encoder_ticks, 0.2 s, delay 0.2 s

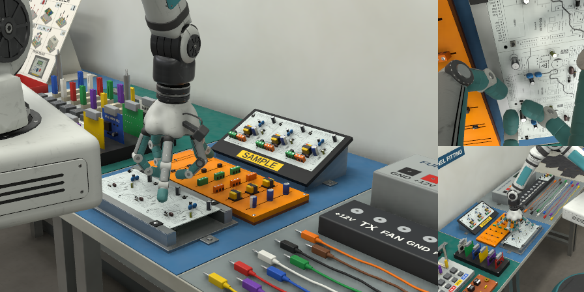R joints -36 41 110 8 28 -100, 449 303 37, -4 6 -100, -62 78 7, 24, tips 0 -20 133, 111 -36 131, 12 16 133, -12 16 133, -111 -36 131. Torso joints 736. Base. Camera -56 -691 488, 50 80 -33, 85 -52 1
1640,2519,3301,2140,2371,915,24,0,-20,133,111,-36,131,12,16,133,-12,16,133,-111,-36,131,736,0,0,2048

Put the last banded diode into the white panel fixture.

1605,2569,3195,2109,2392,1379,24,0,-20,133,113,-37,129,12,16,133,-12,17,133,-114,-37,128,736,0,0,2048
